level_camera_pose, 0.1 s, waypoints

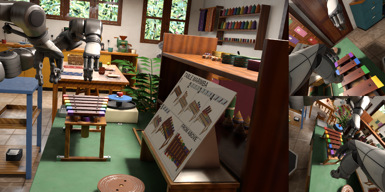R -316 185 984, -1 100 0, 37 1 93, 50, tips 13 18 134, 25 84 135, 7 84 135, -11 44 71. L -222 198 1227, 1 100 0, -20 0 98, 55, tips 13 -15 134, 26 -86 135, 7 -87 135, -11 -43 72. Base. Camera 521, 2 21 98, 100 -9 0
R421546496499600500537501593050t500500500i500500500m500500500r500500500 L445549557501600500480500598055t500500500i500500500m500500500r500500500 B500500500

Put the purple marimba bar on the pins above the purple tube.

done
